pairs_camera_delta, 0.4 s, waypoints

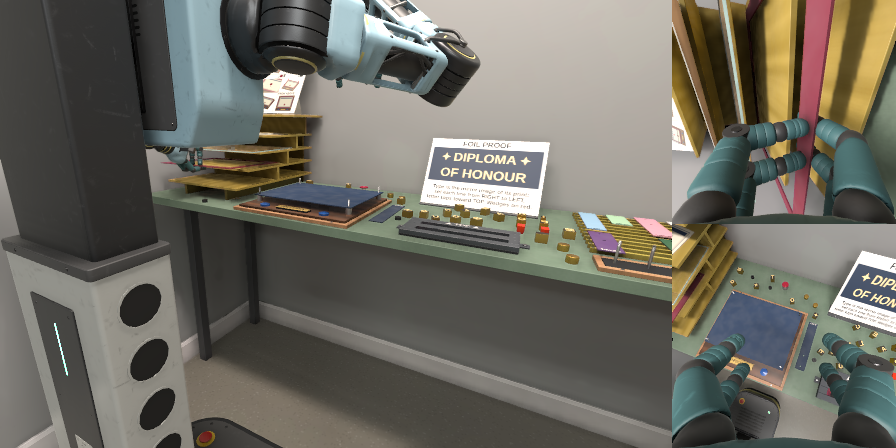R 58 -376 896, 7 58 81, 99 5 -12, 79, tips 18 -48 131, 19 48 131, -19 48 131, -19 -48 131. L -482 -224 1231, 40 19 90, -21 97 -11, 0, tips 18 21 132, 19 14 110, -19 14 110, -19 22 132. Base. Camera 1074, 2 -96 -29

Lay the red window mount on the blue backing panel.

R: position x=+0 y=+0 z=+0 grip=+1 thumb thumb_x=+0 thumb_y=+0 thumb_z=+0 index index_x=+0 index_y=+0 index_z=+0 middle middle_x=+0 middle_y=+0 middle_z=+1 ring ring_x=+0 ring_y=+0 ring_z=+0 | L: position x=-7 y=-9 z=-16 rotation rx=+3.4 ry=+1.0 rz=-1.5 thumb thumb_x=+0 thumb_y=-12 thumb_z=-5 index index_x=+0 index_y=+7 index_z=-7 middle middle_x=+0 middle_y=+6 middle_z=-3 ring ring_x=+0 ring_y=-11 ring_z=-5 | base forward=+0 left=+0 turn_left=+0.0
